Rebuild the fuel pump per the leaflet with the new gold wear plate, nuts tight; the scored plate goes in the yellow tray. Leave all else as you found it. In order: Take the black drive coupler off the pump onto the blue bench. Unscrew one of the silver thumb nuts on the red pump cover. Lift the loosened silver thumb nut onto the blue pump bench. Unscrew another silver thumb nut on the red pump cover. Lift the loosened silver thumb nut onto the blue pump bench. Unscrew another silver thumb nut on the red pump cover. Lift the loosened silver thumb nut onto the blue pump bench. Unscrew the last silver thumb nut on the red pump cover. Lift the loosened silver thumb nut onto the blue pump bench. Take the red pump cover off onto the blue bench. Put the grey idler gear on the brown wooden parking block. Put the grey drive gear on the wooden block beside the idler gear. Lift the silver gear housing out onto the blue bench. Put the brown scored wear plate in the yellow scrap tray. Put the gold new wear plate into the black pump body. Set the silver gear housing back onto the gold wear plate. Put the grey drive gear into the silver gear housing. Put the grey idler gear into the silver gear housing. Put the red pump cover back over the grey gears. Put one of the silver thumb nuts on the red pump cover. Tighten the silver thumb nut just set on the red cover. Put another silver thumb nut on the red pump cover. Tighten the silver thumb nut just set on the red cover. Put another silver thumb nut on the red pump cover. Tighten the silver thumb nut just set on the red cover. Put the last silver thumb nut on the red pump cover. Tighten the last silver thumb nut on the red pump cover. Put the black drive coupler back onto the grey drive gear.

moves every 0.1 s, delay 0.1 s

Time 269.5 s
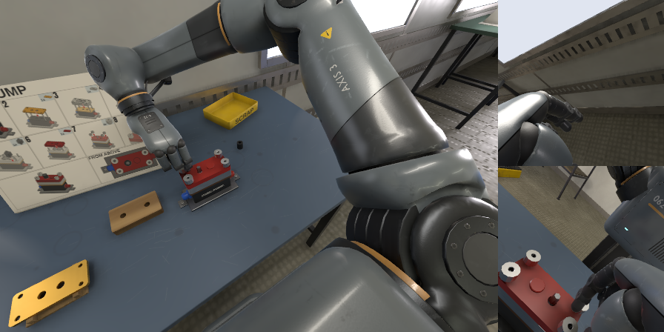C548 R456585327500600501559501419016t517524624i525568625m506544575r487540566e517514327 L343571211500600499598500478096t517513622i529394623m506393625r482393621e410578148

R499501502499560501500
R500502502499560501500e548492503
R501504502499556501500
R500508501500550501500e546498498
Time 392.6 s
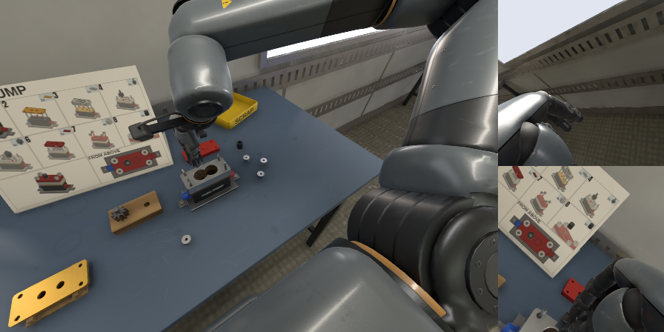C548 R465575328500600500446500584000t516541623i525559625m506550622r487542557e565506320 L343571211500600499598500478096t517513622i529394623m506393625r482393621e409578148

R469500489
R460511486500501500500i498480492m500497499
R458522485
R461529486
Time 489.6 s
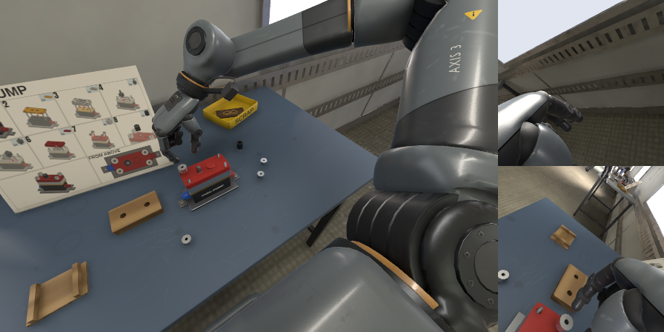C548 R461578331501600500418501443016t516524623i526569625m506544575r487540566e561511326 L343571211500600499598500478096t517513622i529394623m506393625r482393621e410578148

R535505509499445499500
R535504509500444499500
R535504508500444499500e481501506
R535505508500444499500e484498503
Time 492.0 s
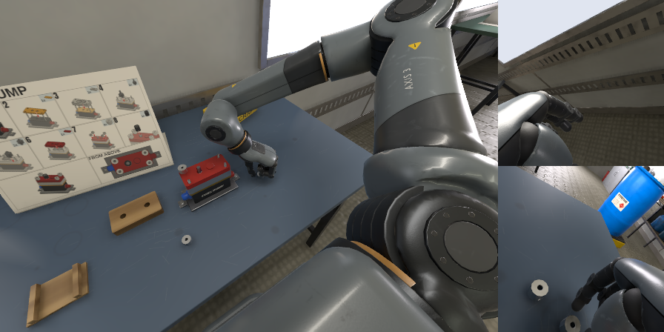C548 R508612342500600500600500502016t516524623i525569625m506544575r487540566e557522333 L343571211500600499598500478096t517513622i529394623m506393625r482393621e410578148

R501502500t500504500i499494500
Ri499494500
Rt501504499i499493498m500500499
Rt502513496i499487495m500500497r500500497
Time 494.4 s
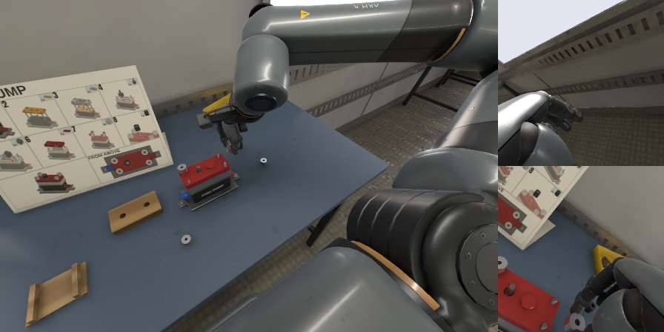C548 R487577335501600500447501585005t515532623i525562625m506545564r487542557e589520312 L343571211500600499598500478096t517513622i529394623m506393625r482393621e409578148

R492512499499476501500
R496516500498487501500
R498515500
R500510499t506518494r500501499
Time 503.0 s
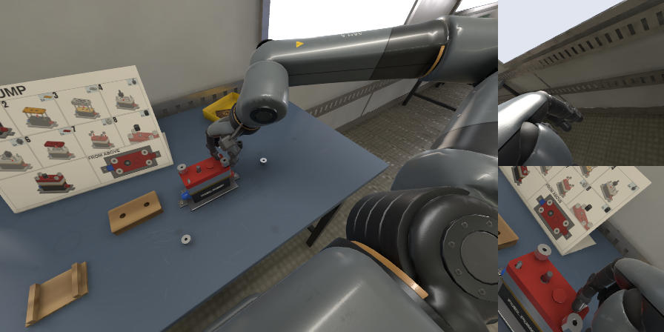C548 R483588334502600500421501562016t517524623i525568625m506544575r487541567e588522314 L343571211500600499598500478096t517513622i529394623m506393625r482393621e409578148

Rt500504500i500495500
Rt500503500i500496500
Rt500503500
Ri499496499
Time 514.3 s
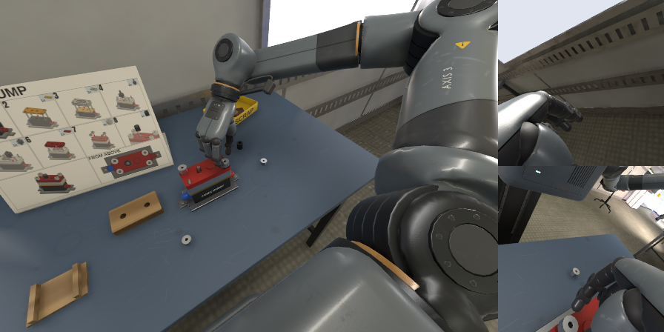C548 R482586334500600500462500408016t517524623i525568625m506544574r487541566e569520327 L343571211500600499598500478096t517513622i529394623m506393625r482393621e410578148

R501500498500443500500
R501500498501442499500
R501500498501443499500e462494504
R501500499501442499500
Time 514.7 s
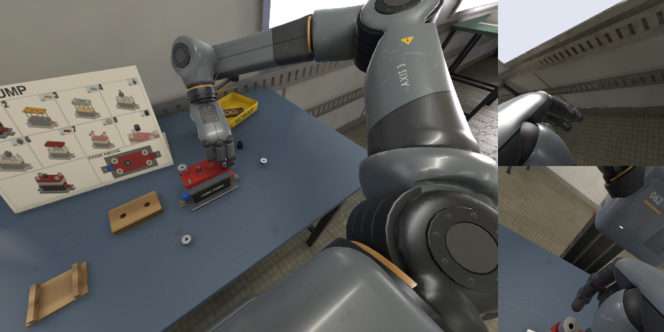C548 R482585333499600500545500411016t517524623i525568625m506544575r487541566e551520333 L343571211500600499598500478096t517513622i529394623m506393625r482393621e410578148

R502500499501442499500
R502500499501443500500e481482492
R502500500501443500500e486468483
R503499500501443499500e495472484
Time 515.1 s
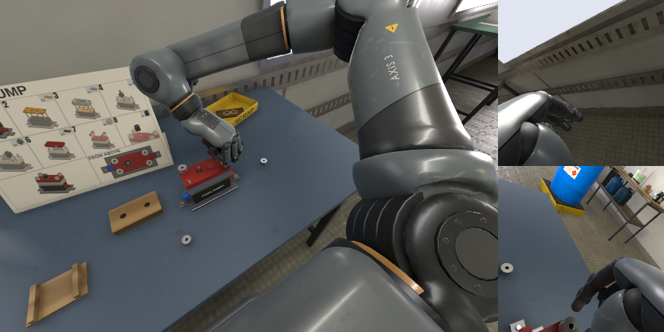C548 R483586332499600499597501475016t517524623i525568625m506544575r487541566e540515332 L343571211500600499598500478096t517513622i529394623m506393625r482393621e410578148

R503499501501443499500
R502500502500443500500e518488492
R502500503500443500500
R501499502500443501500
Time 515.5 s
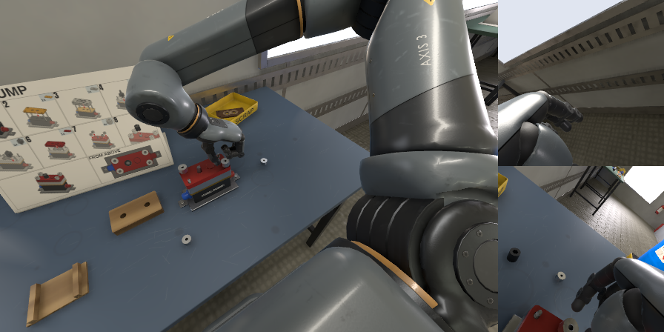C548 R484586333500600499582501557016t517524623i525568625m506544575r487541566e543507327 L343571211500600499598499478096t517513622i529394623m506393625r482393621e410578148

R501499501500443501500
R501500501501443500500
R500500502501443500500
R500501502500444501500
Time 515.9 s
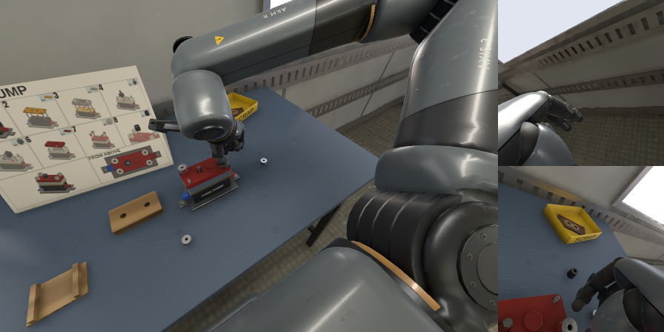C548 R484585334501600499510501600016t517524623i525568625m506544575r487541566e562508324 L343571211500600499598499478096t517513622i529394623m506393625r482393621e410578148

R499502501499444501500
R499505501499448501500
R499509501499453501500
R499509501500464501500t500504500i500497500
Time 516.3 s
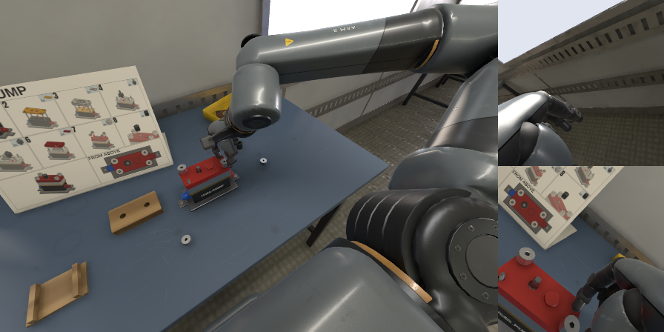C548 R483587334501600499435501576016t517524623i525568625m506544575r487541566e585519316 L343571211500600499598500478096t517513622i529394623m506393625r482393621e409578148

R499505502500483502500
R500502501499495501500i500497500
Rt500503500i500496500
Rt500503500
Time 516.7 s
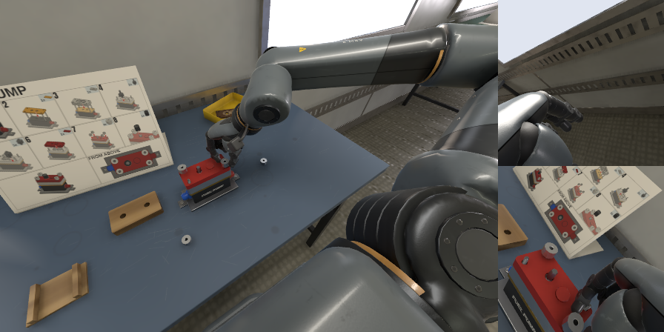C548 R483589334501600500418501558011t517527623i525565625m506544575r487541566e590523313 L343571211500600499598500478096t517513622i529394623m506393625r482393621e410578148

Ri500497500
R500500500500508500500
R501500500500525500500t501511497i499489496m500500498r500500498e488489506
R501500499500540500500t502520493i498480492m500500497r500500497
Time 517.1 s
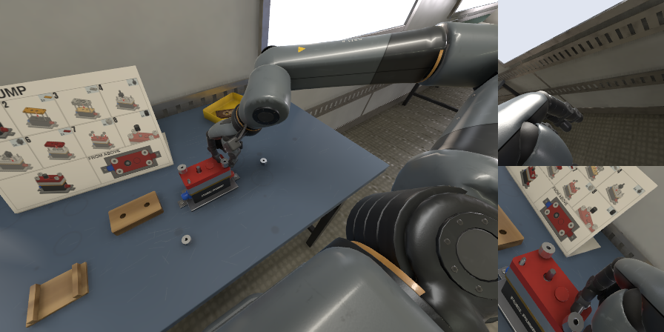C548 R483589334501600499424501565008t516529623i525563625m506544575r487541566e589523313 L343571211500600499598500478096t517513622i529394623m506393625r482393621e409578148

R501500499500548500500t503523492i498477490
R501499499501552499500t504523492i498477490m500500497r500500497
R501499500501555499500t506522492i498477490m500500497r500500497e439473522
R501499499501556499500m500500497
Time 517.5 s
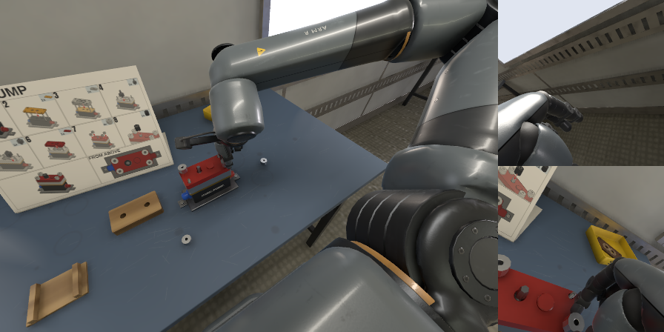C548 R484589334500600499487501599004t513531622i525561624m506544571r487541563e575515321 L343571211500600499598500478096t517513622i529394623m506393625r482393621e410578148

R500499498501558499500i498480491m500500497r500500497
R498499498500558499500t508521493i498482492m500500497e444494511
R498499499500557499500t509519494i499484493m500500497r500501497
R498499499500557499500t509517495i499485494m500500497
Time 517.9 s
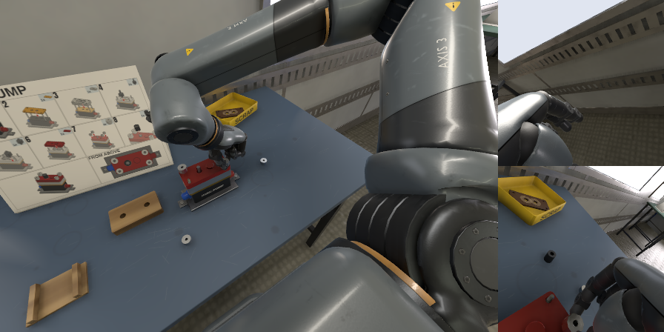C548 R484589333499600499566501575004t512531622i525559624m506544567r487541559e550508327 L343571211500600499598500478096t517513622i529394623m506393625r482393621e410578148

R497499500500558500500t509516495i499487495m500500497r500501498e474509507
R497500501500557500500t508515496i499488496r500501498
R497500502500557500500t508514496i499488496m500501498
R498499503500558500500t508513497i499488496e501511506
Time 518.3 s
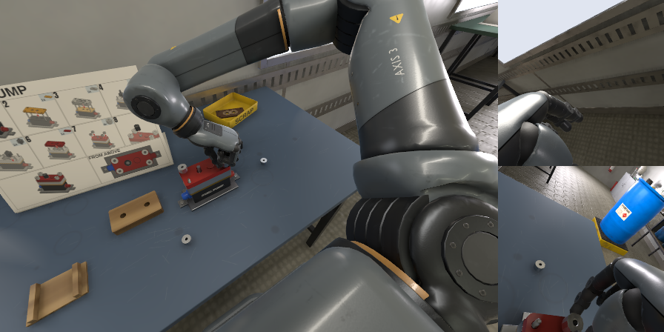C548 R483589332500600500600500500005t514531623i525561624m506544564r487542557e539512330 L343571211500600499598500478096t517513622i529394623m506393625r482393621e410578148

R498500503500558501500t507511497i499489496
R498500504500558501500t507511497i499490496
R499500505499558501500t507510497e525507502
R500500504499557501500t505511497i499488496
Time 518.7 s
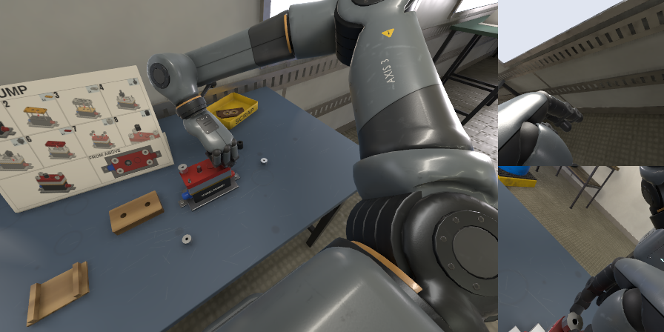C548 R482589332501600501565500424004t516532623i525561624m506545563r486542556e542517333 L343571211500600499598500478096t517513622i529394623m506393625r482393621e410578148

R501500504500558501500t506515496i499484495
R502500504500558501500t505520494i498479492
R502500504500558501500t506520494e548502487
R503500503500557501500t506517495i498482493e548501482
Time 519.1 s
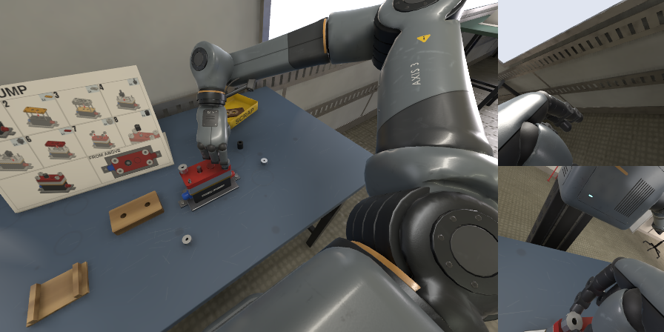C548 R482589333501600501485501401005t515532623i525561625m506545563r486542556e557519331 L343571211500600499598499478096t517513622i529394623m506393625r482393621e410578148

R503500503500558501500t507512497i499487495
R503501502500556501500t507508498i499490497
R503500501500550502500t506506499i499492498
R503500501500540502500t504504499i499495498
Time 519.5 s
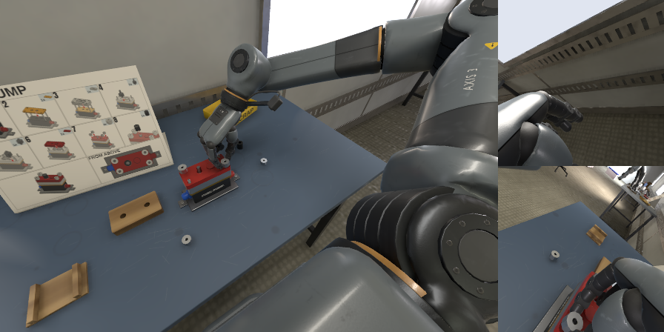C548 R482589334502600500417502444006t515531623i525562625m506545563r486542556e576520323 L343571211500600499598499478096t517513622i529394623m506393625r482393621e410578148

R502500501500523501500t500502500i500499500
R500501501500509501500t499501500i500500499
Rt499500500i500501500 L499500500
R499500501500500500500t499499499
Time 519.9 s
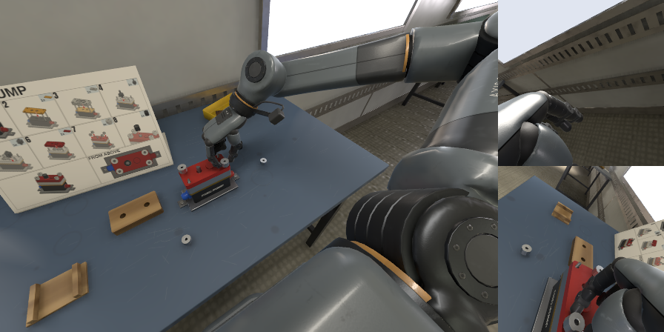C548 R482589334500600500404500471008t515529624i525564625m506545563r486542556e585521317 L343571211500600499598500478096t517513622i529394623m506393625r482393621e410578148

Rt500498499i500502500
Rt500494500i500505500m500499503r500499503
R501500500t501495500m500500506r500499505 L500500501
R501500500t501496500i500503500m500500507r500500506
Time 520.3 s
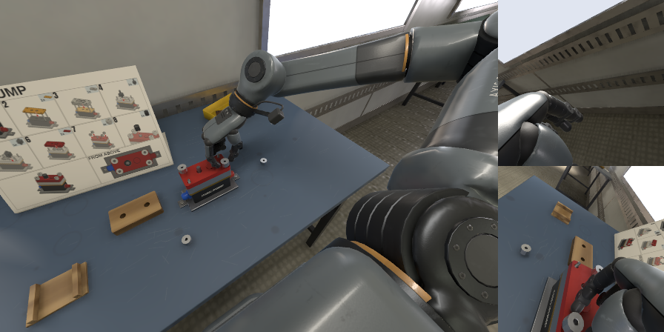C548 R482589334501600500405501470013t515526623i525567625m506544565r487542557e584521317 L343571211500600499598500478096t517513622i529394623m506393625r482393621e410578148

R500497500t502499500m500500506r500499506
R500489500m500500505r500499505
R500482499500499500500t501500501m500499504r500499504
R498477497500494500500
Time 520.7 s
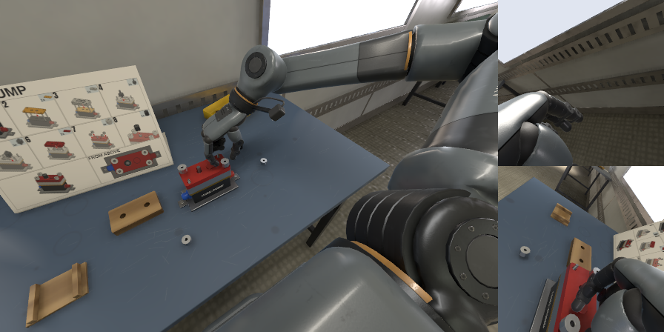C548 R482586334501600500405500470016t517524623i525569625m506544572r487541565e585521317 L343571211500600499598500478096t517513622i529394623m506393625r482393621e409578148

R497478493500486500500m500500502
R494486487500475500500m500500501
R490496481500465500500 L500501500
R488501477500455500500
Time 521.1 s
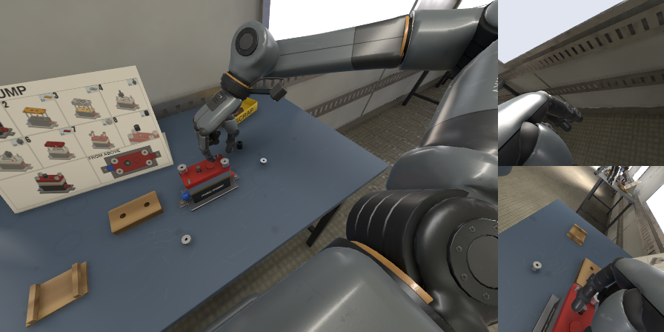C548 R480578330500600500417500445016t517524624i525569625m506544575r487541566e582519318 L343571211500600499598500478096t517513622i529394623m506393625r482393621e409578148

R487503474500449500500
R486504472500446500500
R486505472500446499500e442493518
R486505472500447499500e441493512
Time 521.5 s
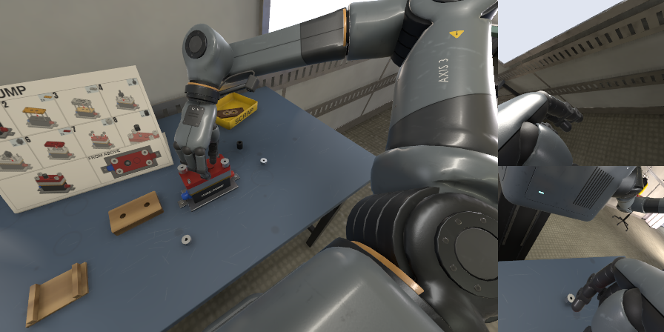C548 R475580318500600500479500402016t517524624i525569625m506544575r487541566e563517328 L343571211500600499598500478096t517513622i529394623m506393625r482393621e410578148

R486505471500447500500e441496507
R486508471500447500500e442499503
R486512472500447500500e442500498
R487518472500447500500e443503494
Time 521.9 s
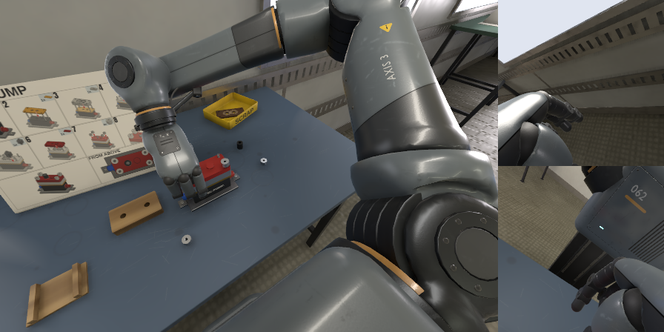C548 R468583306500600500556500417016t517524624i525569625m506544575r487541566e538515332 L343571211500600499598500478096t517513622i529394623m506393625r482393621e410578148

R487524473500449500500e447505490
R488532475500454500500e452509489
R491537479500462500500e459511489
R494537485500472500500
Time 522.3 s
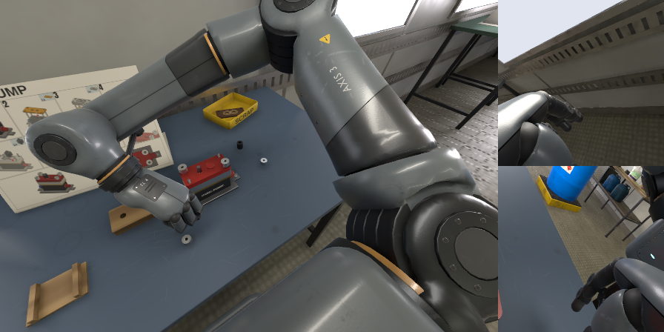C548 R463595295500600500597500475016t517524624i525569625m506544575r487541566e515518328 L343571211500600499598500478096t517513622i529394623m506393625r482393621e410578148

R496532491500482501500
R498524495500489501500
R499514497500493500500
hold
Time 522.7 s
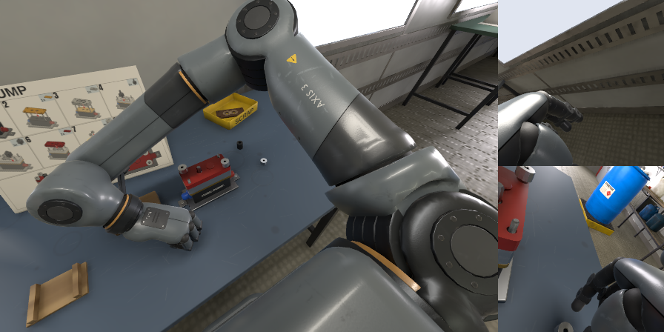C548 R461607291500600500600500500016t517524624i525569625m506544575r487541566e504523325 L343571211500600499598500478096t517513622i529394623m506393625r482393621e410578148

R500501499
hold
hold
R500502500
R500506500500501501500
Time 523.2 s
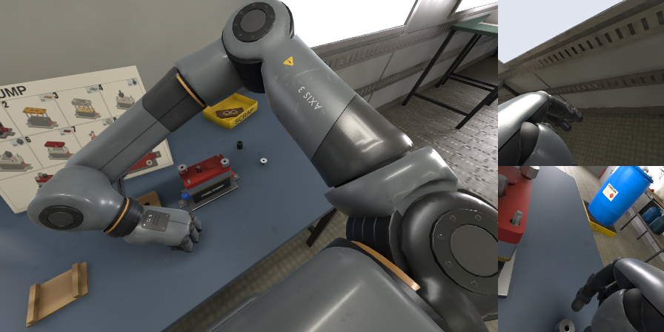C548 R461608291500600500600500502016t517524624i525569625m506544575r487541566e503524325 L343571211500600499598500478096t517513622i529394623m506393625r482393621e410578148

R500510500
R500511501t500505500i499497500
R500509501t500507500i499495500
R500505500i499495500
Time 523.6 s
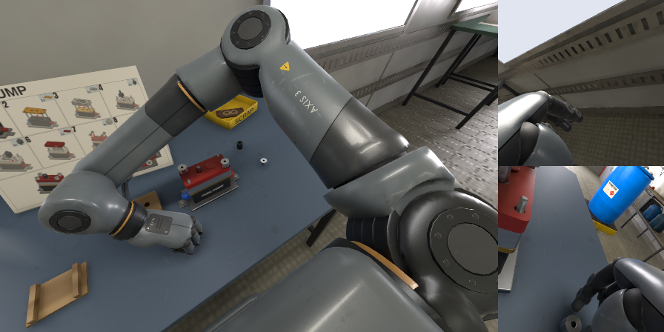C548 R461612291499600500600501501013t517526624i525567625m506544575r487541566e502526325 L343571211500600499598500478096t517513622i529394623m506393625r482393621e410578148

R500502500500499500500t500506500i499494500
Rt500502499i500498499
Rt501509497i499492497m500500499r500500499
Rt502516494i499485494m500500497r500500497
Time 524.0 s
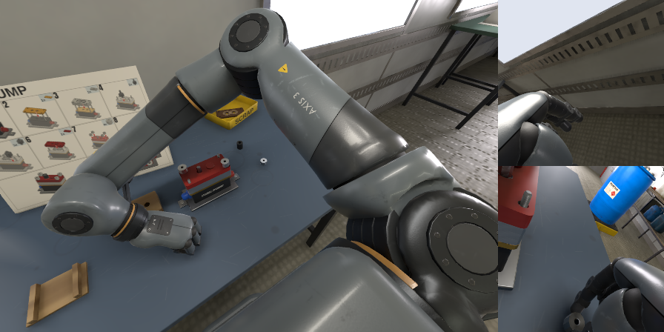C548 R461613291499600500600501502007t516530624i525564625m506544575r487541566e502526325 L343571211500600499598500478096t517513622i529394623m506393625r482393621e410578148

Rt503520493i499481493
Rm500500497r500500497
R501498499m500500497r500500497
R501492500m500500497
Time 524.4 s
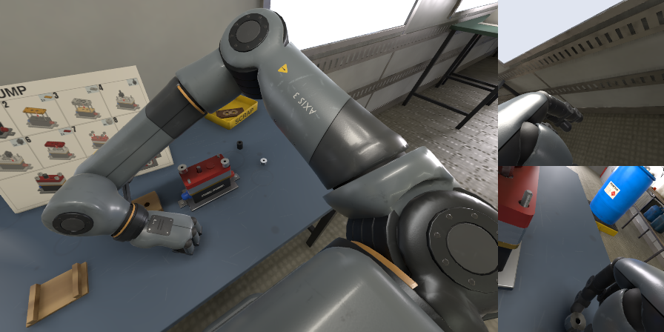C548 R461613291499600500600501502004t515533623i525563624m506544571r487541563e502526325 L343571211500600499598500478096t517513622i529394623m506393625r482393621e410578148

R500483501500498500500m500500497r500500497
R500471503500492500500
R500461506500484500500m500500497r500501497
R501458510500472500500e511470491
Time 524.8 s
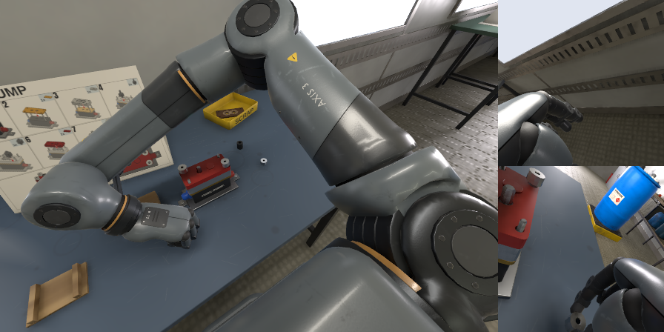C548 R461604292499600500599501510004t515533623i525563624m506544568r487541560e504522325 L343571211500600499598499478096t517513622i529394623m506393625r482393621e410578148

R501460514501461500500e514460485
R501469517501454500500t505517495m500500497r500501498e519464487
R501477518500450500500e525475494
R501482519500449499500e532483501
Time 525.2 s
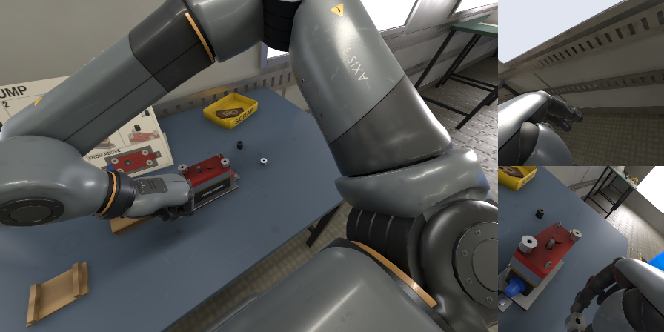C548 R462588298499600499576501565004t515532623i525563624m506544565r487542557e511508321 L343571211500600499598499478096t517513622i529394623m506393625r482393621e410578148

R501484520501449500500e541488506
R501486519501449500500t506518494m500501499e549494509
R501488518500448500500e557504512
R501490519500449500500e564514513
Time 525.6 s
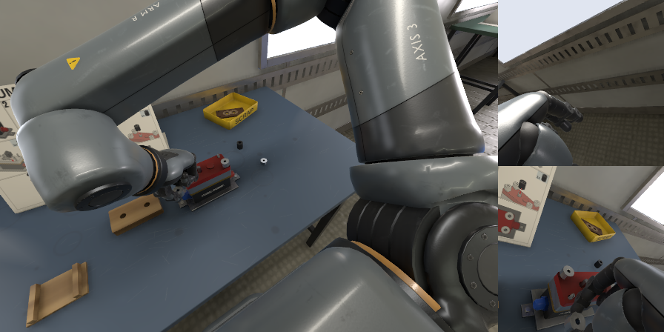C548 R462582306500600499509501600005t515532623i525562624m506544563r486542556e528502323 L343571211500600499598499478096t517513622i529394623m506393625r482393621e410578148

R501492520500449500500e569520509
R501494519500449500500e569524503
R501494518500449501500e564526497
R500495516500455501500
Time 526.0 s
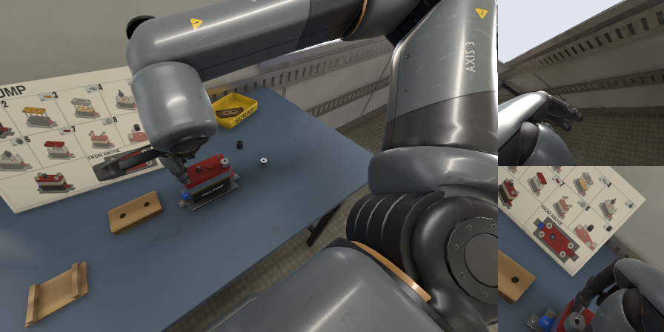C548 R462578314501600500438501578005t516532623i525563624m506545563r486542556e556510326 L343571211500600499598500478096t517513622i529394623m506393625r482393621e409578148

R500498515499461501500
R500506512499472501500
R499514509499482501500
R499516503499490500500
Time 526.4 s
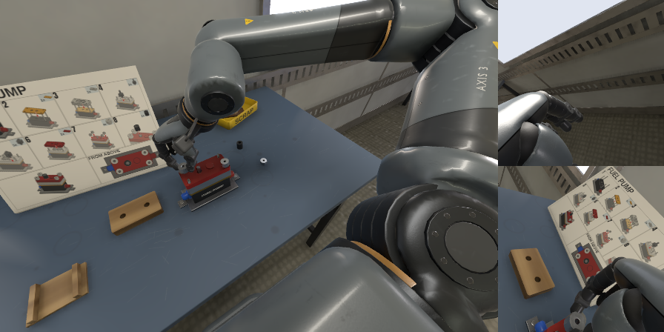C548 R462579320500600501407500538005t516532623i525563624m506545563r486542556e572519325 L343571211500600499598500478096t517513622i529394623m506393625r482393621e410578148

R500514501
R500508500
hold
hold
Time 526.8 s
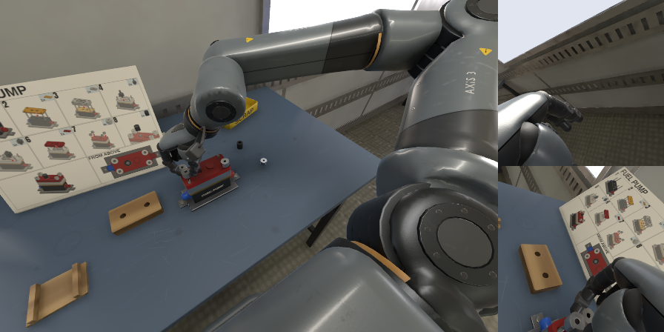C548 R462584321500600500405500532005t516532623i525563624m506545563r486542556e572522326 L343571211500600499598500478096t517513622i529394623m506393625r482393621e410578148

R501500498
R501500497500500501500
R500501498
R500502499
R500503500
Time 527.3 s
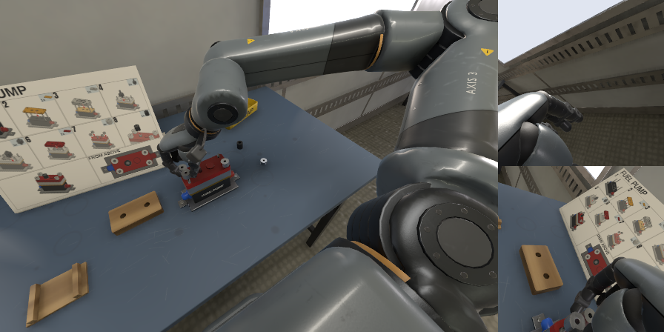C548 R462584320499600500405499532005t516532623i525563624m506545563r486542556e572522326 L343571211500600499598500478096t517513622i529394623m506393625r482393621e410578148

R500503500
R500503500
R501504500
R501504500
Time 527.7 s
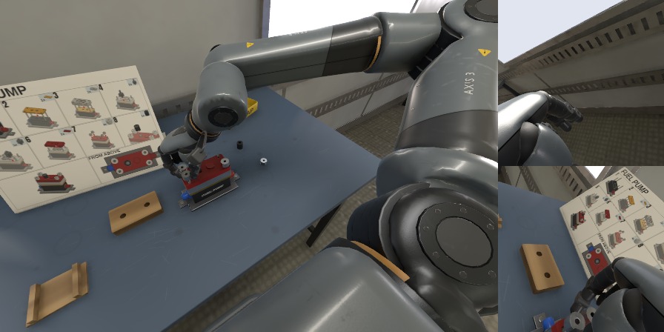C548 R462585320499600500405499532005t516532623i525563624m506545563r486542556e572522326 L343571211500600499598500478096t517513622i529394623m506393625r482393621e410578148

R500504500
R500504500
R500503500
R500503500
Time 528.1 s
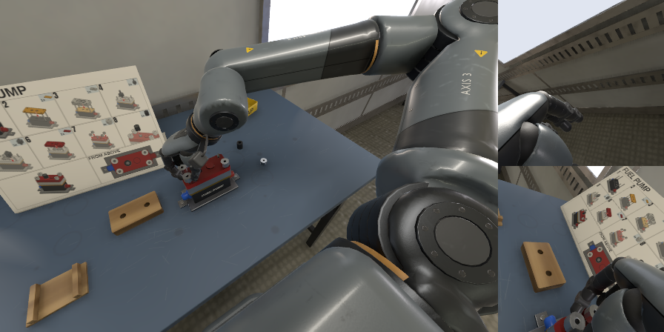C548 R462587320499600500405499532005t516532623i525563624m506545563r486542556e572523327 L343571211500600499598500478096t517513622i529394623m506393625r482393621e410578148

R500503500
hold
hold
R501501499500518499500t505523491i498477490
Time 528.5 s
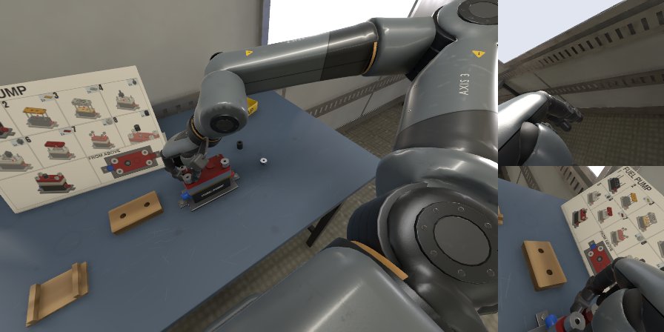C548 R462588320499600500405499532005t516532623i525563624m506545563r486542556e572523327 L343571211500600499598500478096t517513622i529394623m506393625r482393621e410578148

R501501499499536499500t505524491i498476490e478483503
R500501499499546499500i498475489
R500500499500551499500t507523491
R500500499501554499500e442482507
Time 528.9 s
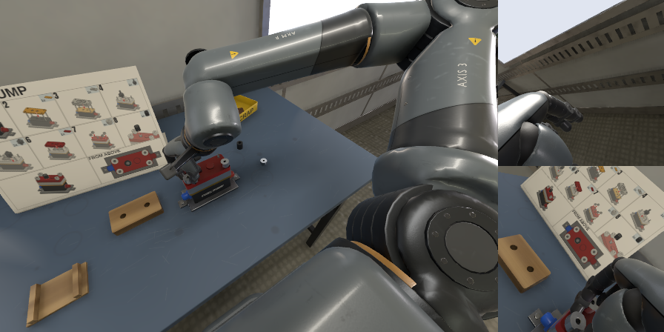C548 R462589320500600498427501569004t515533623i525562624m506545563r486542556e564518329 L343571211500600499598500478096t517513622i529394623m506393625r482393621e410578148

R500500499501556499500
R500500499501558499500
R499500499501558499500e441497497
R499500499501557499500e449496492
